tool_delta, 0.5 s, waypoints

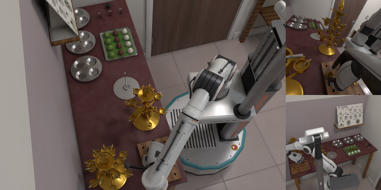R 18 1292 361, -23 96 13, 40 -2 92, 21, tips 21 37 176, 22 97 178, 9 61 105, -14 57 94, -31 56 85. Base. Camera 1358, 0 88 47, 100 0 0

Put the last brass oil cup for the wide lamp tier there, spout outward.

R495500523500500499499t500500500i500499500m500500500l500500500
